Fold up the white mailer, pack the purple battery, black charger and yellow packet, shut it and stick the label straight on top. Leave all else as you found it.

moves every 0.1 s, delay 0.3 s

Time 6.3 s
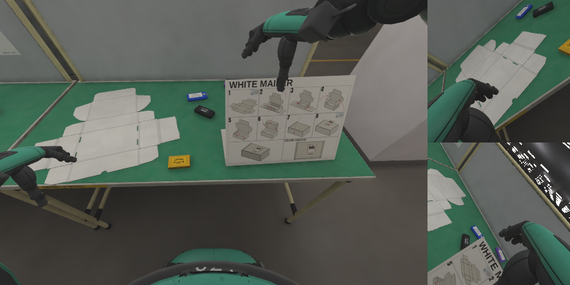C551 R529549338492596527441473577096t515488623i521606624m504606625r487607622l472604602e618542270 L404598295501600500501500400096t515512623i521394624m504394625r487393622l472396602e412595202 E500546

R500500496
hold
hold
hold
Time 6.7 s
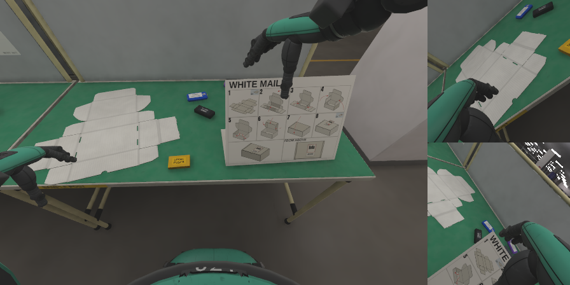C551 R530550333490598515443482580096t515488623i521606624m504606625r487607622l472604602e618541270 L404598295501600500501500400096t515512623i521394624m504394625r487393622l472396602e412595202 E500546

Lm500502500
Li498500500m500519499r500511501l500502501
Li496500500m500544485r500542494l502524507
Li495500500m501556462r502564467l506554496
Lm502543456r503553448l507562468
Li498500500m502519467r502525453l504539454
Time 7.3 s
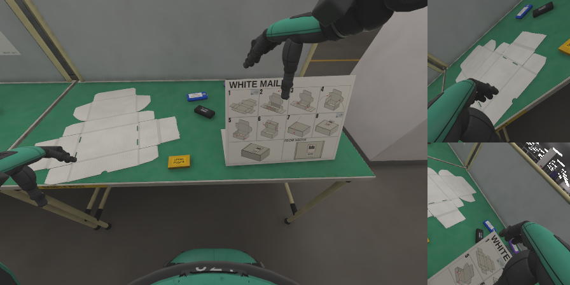C551 R530551332490598514443482580096t515488623i521606624m504606625r487607622l472604602e618541270 L404598295501600500501500400096t515512623i521394624m504399625r487395622l472396602e412595202 E500546

Lm501504486r501504475l501512464
Lm501501494l501500485
Lm500500496r500499497l501500497
Rm500498500 Lr500500498l501501497
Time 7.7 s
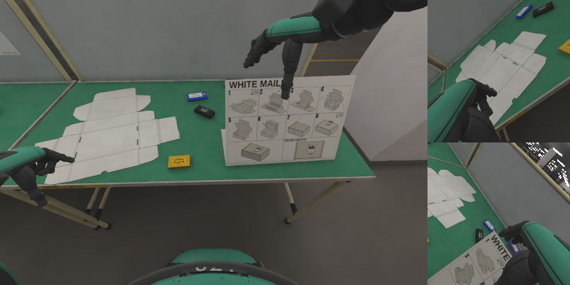C551 R530550332490598514443482580096t515488623i521606624m504606625r487607622l472604602e618541270 L404598295501600500501500400071t515512623i516396624m506456582r490461575l478462578e412595202 E500546

Ri498500500m500481499r500489501l500498501 Lm500500498l500499497
Ri496500500m500456485r500458494l502476507 Ll500500498
Ri495500500m502444462r502436467l506446496 Ll500500499
Ri496500500m502457456r503448447l507438468
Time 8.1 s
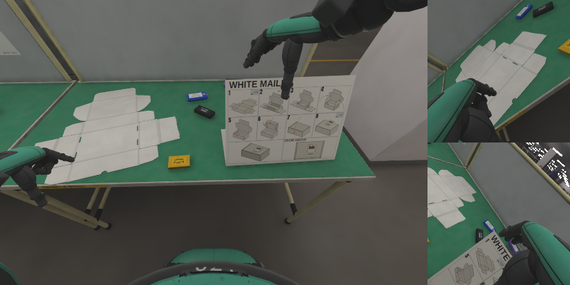C551 R530550332490598514443482580096t515488623i521606624m504606625r487607622l472604602e618541270 L404598295501600500501500400072t515512623i516395624m506456575r490460567l479461563e412595202 E500546

Rm502481468r502475453l504461454
Rm501495486r501496475l502487464
Rm500498493r500500493
Rm500500495r500500498
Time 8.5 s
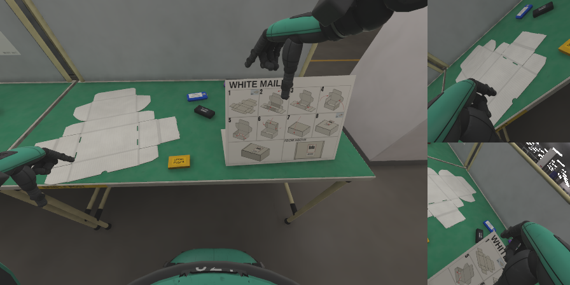C551 R530550332490598514443482580074t515488623i516605624m505548592r489544592l477552599e618541270 L404598295501600500501500400072t515512623i516395624m506456575r490460566l478461560e412595202 E500546

Rr500500498l501500498 L501502507
L503506518
Rl500500498 L505509526
Rl500500498 L505510528
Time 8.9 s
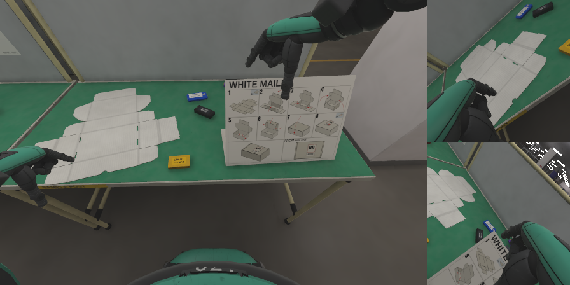C551 R530550332490598514443482580072t515488623i515605624m506543576r490540567l479539563e618541270 L404598295501600500501500400072t515512623i516395624m506456574r490460566l478461560e412595202 E500546

L503508521
hold
L501500501
hold
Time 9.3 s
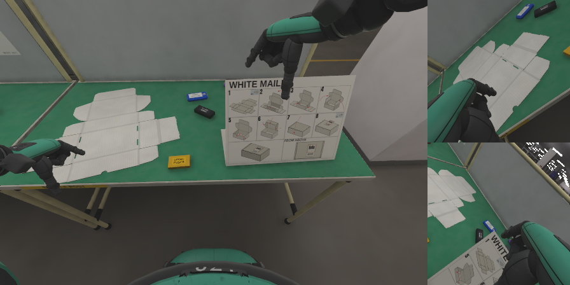C551 R530551332490598514443482580072t515488623i515605624m506544574r490540566l479539561e618541270 L406601304501600500501500400072t515512623i516395624m506456574r490460566l478461560e408595208 E500546

hold
B501503501
B504509505
B508518511
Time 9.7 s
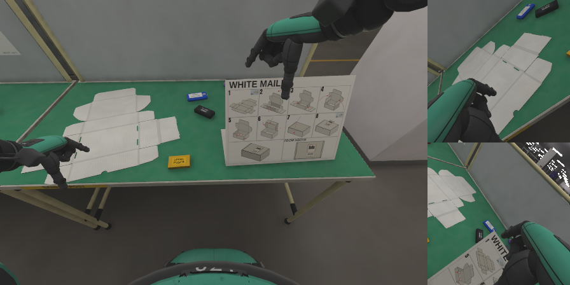C551 R530550332490598514443482580072t515488623i515605624m506544574r490540566l479539560e618541270 L407602307501600500501500400072t515512623i516395624m506456574r490460566l478461560e407595210 E500546

B513528517
L496502502 B516537521
B519545525
B522551529
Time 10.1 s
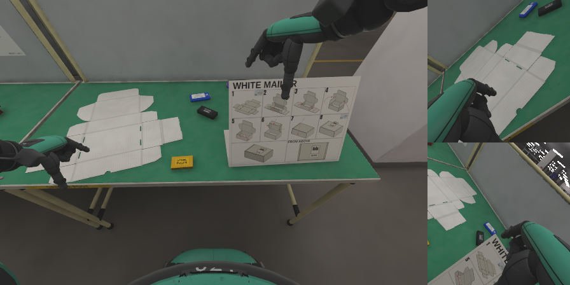C551 R530550333489598514443482580072t515488623i515605624m506544574r490540566l479539560e617541271 L406602307501600500501500400072t515512623i516395624m506456574r490460566l478461560e406595211 E500546

B524556532
B525560534
B526563536
B527565537
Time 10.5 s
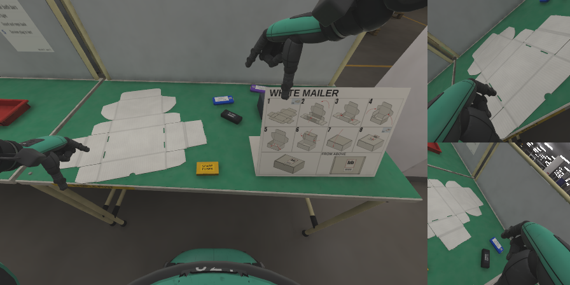C551 R530551332489598514443482580072t515488623i515605624m506544574r490540566l479539560e618541270 L406602307501600500501500400072t515512623i516395624m506456574r490460566l478461560e406595210 E500546

B527564537
B526562536
B525559534
B523554531
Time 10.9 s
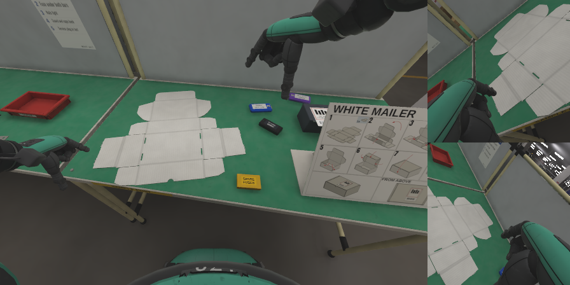C551 R530551332490598514443482580072t515488623i515605624m506544574r490540566l479539560e618541270 L406602306501600500501500400072t515512623i516395624m506456574r490460566l478461560e407595210 E500546

B520548527
B517541523
R503499498 B514533519
B511524514
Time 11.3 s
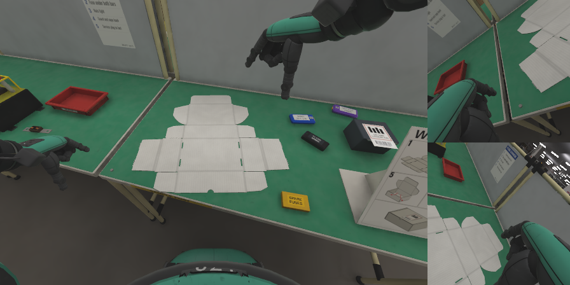C551 R530551332490598514443483580072t515488623i515605624m506544574r490540566l479539560e619541270 L407602306501600500501500400072t515512623i516395624m506456574r490460566l478461560e407595210 E500546

B507515509
hold
hold
hold
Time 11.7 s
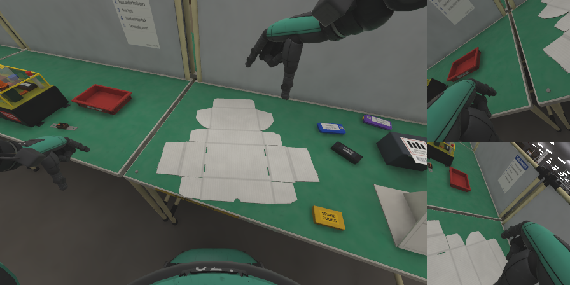C551 R530550332490599514442483580072t515488623i515605624m506544574r490540566l479539560e619541270 L407602306502600500501500400072t515512623i516395624m506456574r490460566l478461560e408595210 E500546

hold
hold
L502501502
L522502506t500496501i500503501l500500499
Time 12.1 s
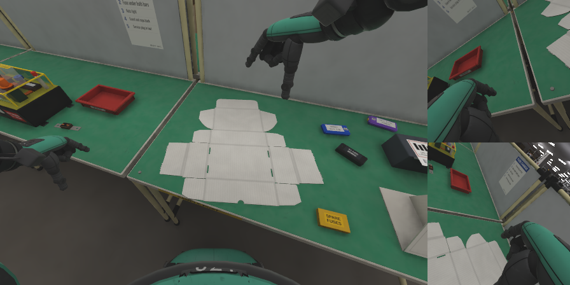C551 R530550333490598514443482580072t515488623i515605624m506544574r490540566l479539560e618541270 L406602307501600500501500400072t515512623i516395624m506456574r490460566l478461560e406595210 E500546

L543504511501501500500t500488503i500511503m500500498r500499498l501500498
L553505515502501500500t500498501i500502501m500500499r500499500l500500499
L554505516502501500500t500499500i500501500m499500500
L553506515502501500500m500500501r500500501l500500501
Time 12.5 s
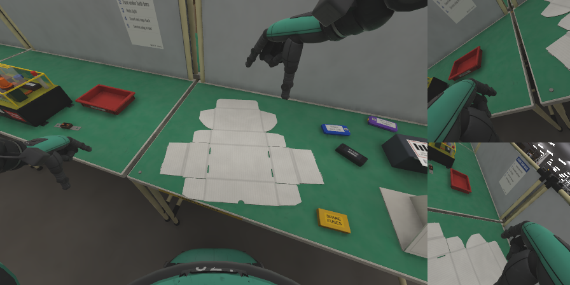C551 R530550332490598514443483580072t515488623i515605624m506544574r490540566l479539560e619541270 L410603308501600500501500400071t515512623i516395624m506456574r490460566l478461560e407595211 E500546

L553506514502501500500t500498500i499502500e511510525
L554506512502501500500t500494501i500507501l501500500
R501503500500499500500t500502501i500498501 L555507509502501500500t500497500i500504500
R504521502499493499500 L554508504503501499500t500496501i500505501
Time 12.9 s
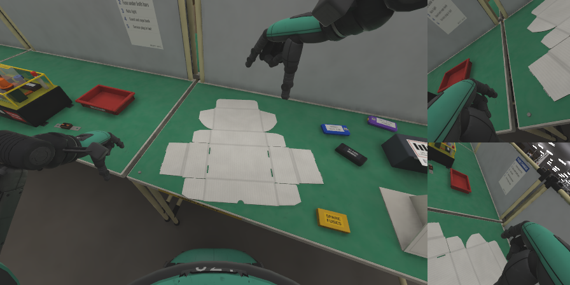C551 R530550332490598514443482580072t515488623i515605624m506544574r490540566l479539560e618541270 L433605314501600502499502400064t515507624i516399625m506456574r490459566l478461559e408597219 E500546

R506541505497487498500i500496501 L553508499503501499500t500486501i500514501m500500498r500500498l500499498
R508551506497485498500t500506502i500496502l500500499 L550509494503502500500t500497500i500502500m499500500r500501500l500500501
R508553506497485497500t500517503i500486503m500500497r500501498l500500498 L546509490502502500500t500493501i500507501m500500499r500500499l500500499
R508552505497484497500t500504501i500499500m500499500r500501500l500500499 L543509487502502499500t500506499i500494499m500500501r500500501l500500501
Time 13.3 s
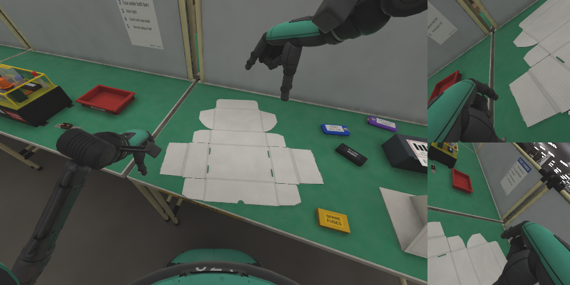C551 R531554333490599513439483578070t515489623i515604624m506544574r490540566l479539560e619543269 L456608318501600505498505400057t515503625i515405626m506456574r490460566l479461559e415602229 E500546

R507552505497484497500t500513502i500488502m500500498r500501499l501501498 L541509485503501499500t500501499i500500498
R507552506498484497500t500494498i500504498m500500502r500500501l501500501 L540510485503501500500t500503499i500498499l500500501
R507551506498484497500t500501500i500498500m500500501 L540510485502502500500t500499499i500502496
R507551505499484496500t500513501i500487501m500500499r500500499l500500499e493513505 L541509485502502500500t500498497i500504492
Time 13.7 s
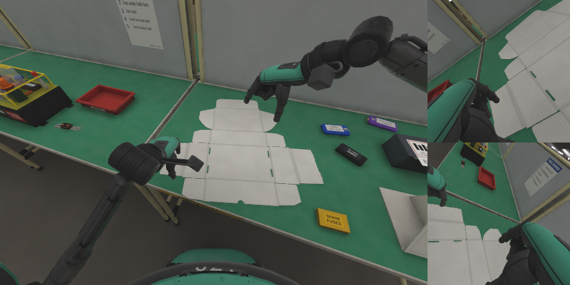C551 R534576335492599506423490562053t515501626i515593627m506544573r490540565l478539559e620549265 L476611315501600509496509401047t515496626i515412627m506456573r490460565l479461559e423606231 E500546

R507552505499484496500t500500499i500500499m500500501r500500501l500500501e492513507 L541509485502502499500t500495495i500504492
R507552505499485497500 L540509485503502499500t500495492i500504492
R506552504499487497500t500492498i500508498m500500501l500500501 L540509485t500494490i500504492e516502504
R504551503500491497500t500502500i500498500r500500499 L540509485502501500500t499495491i500505493e516501506
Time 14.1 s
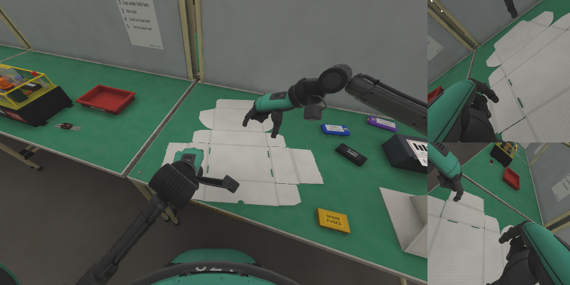C551 R537598337495600502410495543050t515502626i515591627m506543574r490540565l479539559e618556266 L493615309501599513494513401047t516497624i515413622m506456574r490460566l478461560e432608229 E500546

R503548502500494498500t500516500i500484500m500500497r500500497l500500498 L540510485503501500500t500494491i501504493e519501503
R502531500t500502500i500498500m501500500r500500499l501500500 L540512485503502500500t500495493i500504496
R500510500t500496499i500506499m500500501r500500501 L539515486502502499500t500496499i500502500
Rl500500501 L532527488502501499500t500490498i501509497m500500498r500500498l500500498
